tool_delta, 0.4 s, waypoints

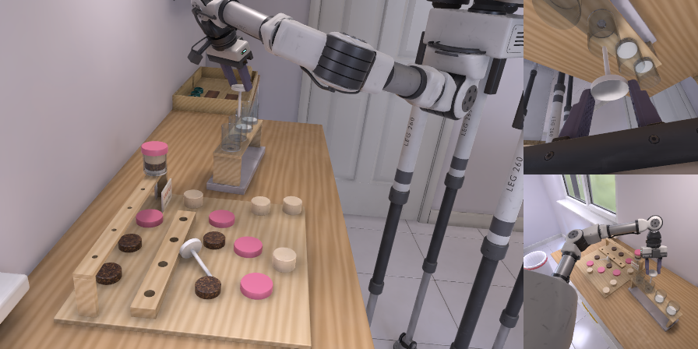R -37 258 1110, 33 87 37, -75 0 66, 43. Base. Camera 515, 3 42 91, 100 -7 0

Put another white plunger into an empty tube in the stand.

R523501542500500500494 B500500500
